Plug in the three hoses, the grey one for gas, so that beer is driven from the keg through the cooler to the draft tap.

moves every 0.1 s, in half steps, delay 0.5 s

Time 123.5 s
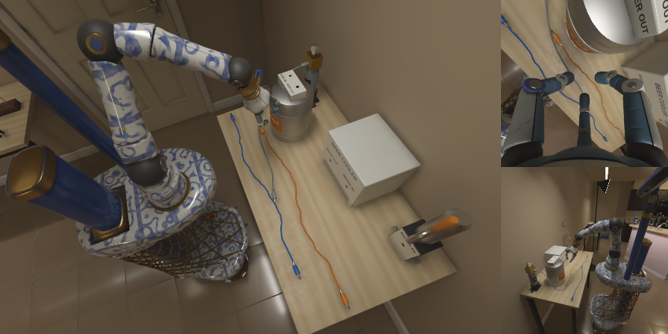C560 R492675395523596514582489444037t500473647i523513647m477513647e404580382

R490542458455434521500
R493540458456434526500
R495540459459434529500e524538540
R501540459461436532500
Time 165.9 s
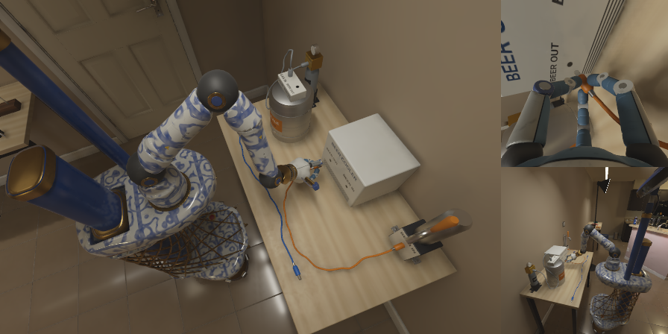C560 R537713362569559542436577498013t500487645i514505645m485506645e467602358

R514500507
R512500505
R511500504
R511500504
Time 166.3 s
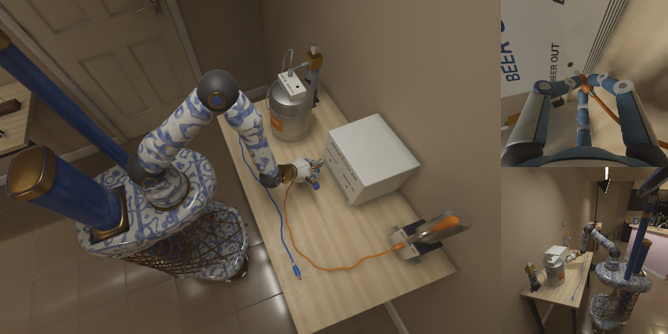C560 R539713363569559542436577498013t500487645i514505645m485506645e467603359

R511498504
R508498503
R508500503m512498494
R508500503
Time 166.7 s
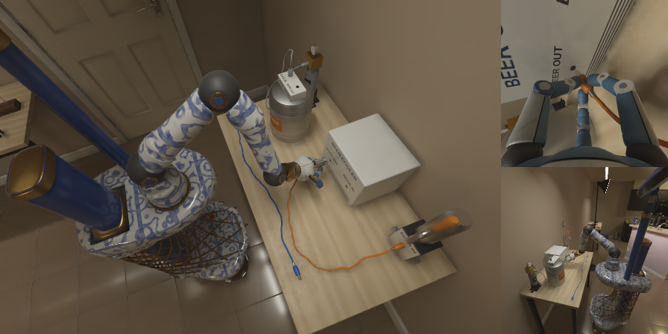C560 R541714364569559542436577498013t500487645i514505645m485506645e468603359

R508500503
hold
Rt500501500
hold
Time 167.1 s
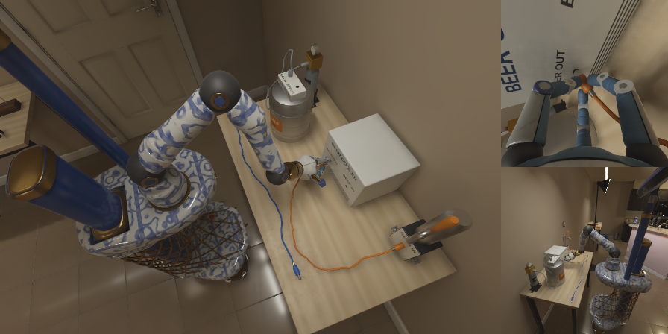C560 R543714365569559542436577498013t500487645i514505645m485506645e468604359

hold
Rt500505498i482494490m517493491
R503500500t500508496i479492487m521491488
R504500502i478492487
R507500502t500507497m521492487
R508500503
R511500504
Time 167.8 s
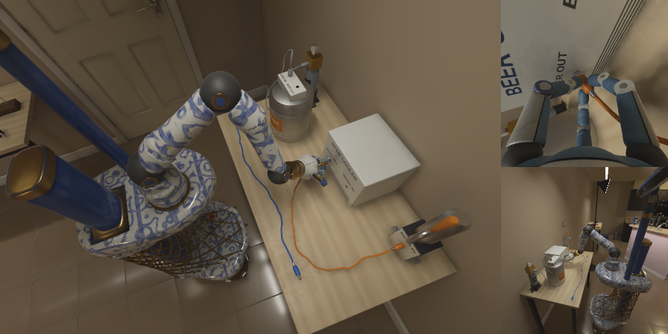C560 R544713365569559541436577498013t500488645i514506645m486506645e469604359

R512500505t500506497m520492488
R512500505i479492488
Rt500505498
Ri479492487
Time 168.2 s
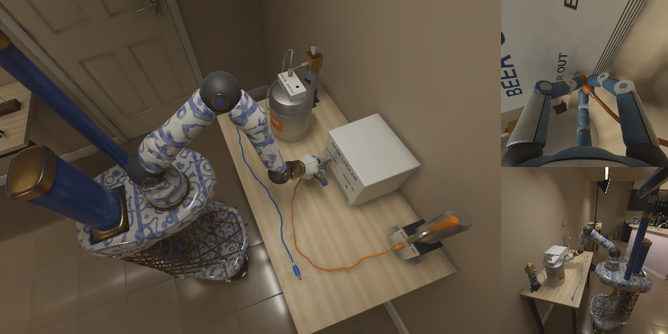C560 R545713366569559541436577498011t500489644i514506645m486506645e469604359

hold
R505502503
hold
Rt500504498i483494491m516494492
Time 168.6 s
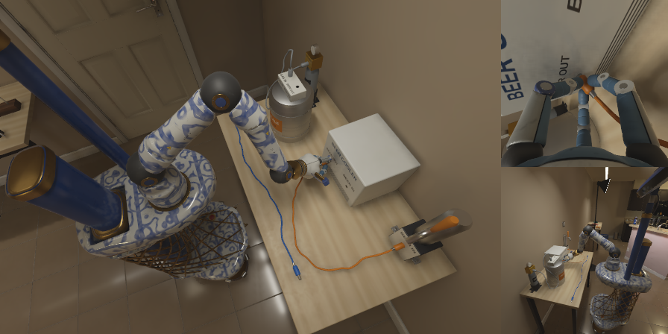C560 R546713366569559541436577498011t500489644i514506645m486506644e469605359

R503500503503500495500t500501500i494498498m506498498
R499502501505504488500t500499500i501500500m499500500
R493506498509508476500t500498500i501500500m499500500
R487510498511510467500t500498500i501501500m499501500
R482514497511512461500t500497500i501501500m499501500
R478514496511514461500t500498500i501502499
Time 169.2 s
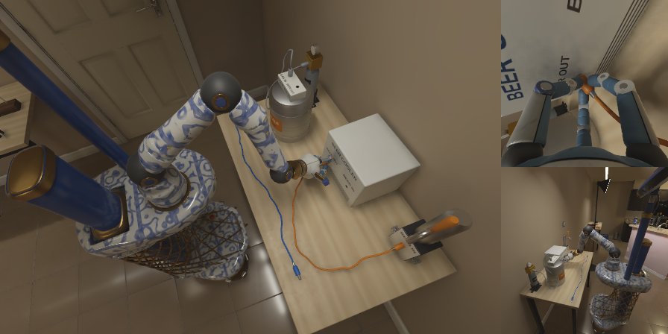C560 R546713366570559542436577499011t500489644i514506645m486506645e469605359

R479514494511512461500m499501499
R482512495512512463500i499500499m501500499
R489508496509508476500
Ri499500500
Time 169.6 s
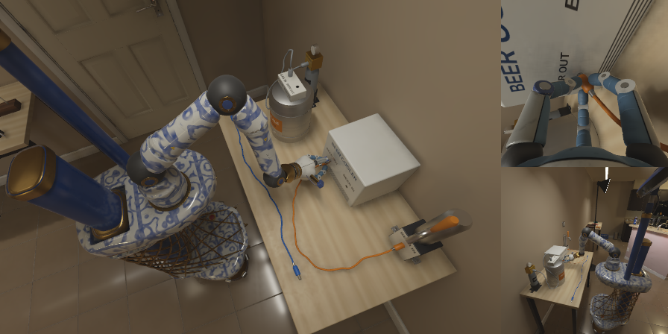C560 R544714366583538540455589508017t500486645i516507646m484507645e474614362

R499500499500500497500t500497501i500501501m500501501
Rt500496501i501502501m499502501
Rt500499502i501502502m499502502
Rt500502501i498500501m502500501
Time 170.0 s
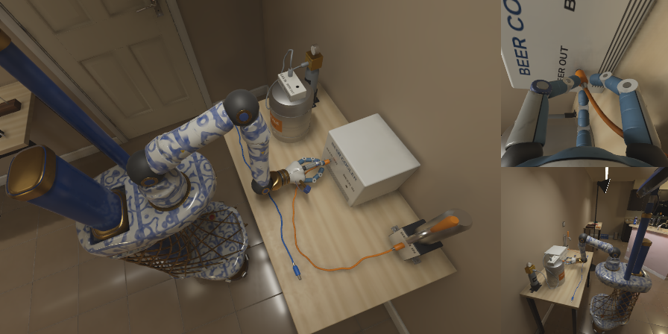C560 R541716365592516536477596517018t500485645i517508645m484508644e479628364

Rt500503501m502499501
Rt500505500i496498500m503498500
Rt500505500i496498500m504498500
Rt500505500i496498500m504498500
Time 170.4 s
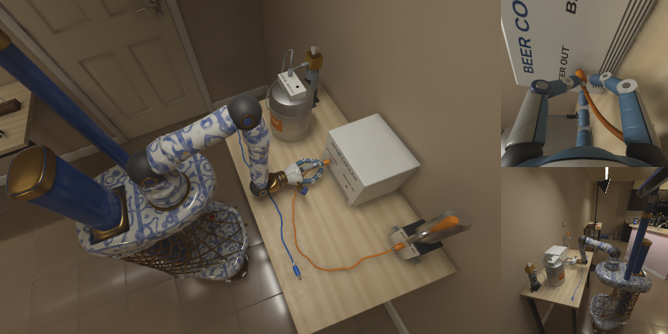C560 R541716365593514535479596518020t500482646i516509645m484509645e479629364

Rt500500499i496498500m504498500
Rt500499499i496498500m504498500
Ri496497500m504498500
Ri496497500m501500500
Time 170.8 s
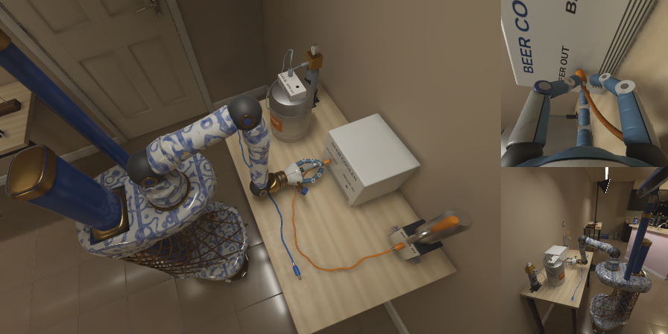C560 R541716365593514535479596518015t500486647i514508646m486508646e479629364

Ri496497500m499500500
Rt500502499i497498498m504498498
Rt500506497i493496495m509495495
Rt500508497i491495494m511494494
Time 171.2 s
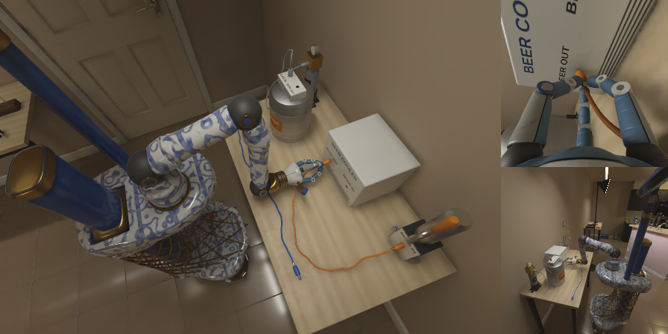C560 R541716365593514535479596518009t500486646i510506647m489506647e479629364

hold
hold
R501500501m510494495
R504500502
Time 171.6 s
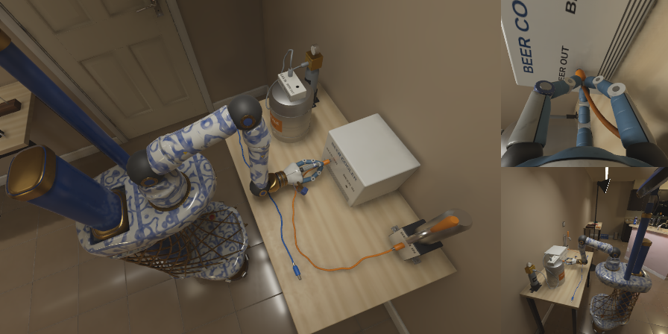C560 R541716365593514535479596518006t500486646i507504647m490506647e479629364

R510500505
R515500505t500507497i489494494m511493494
R519498507t500508496i488493493m513492493
R524498509t500509496i487492492m514492492
R525500510t500509496
R525500510
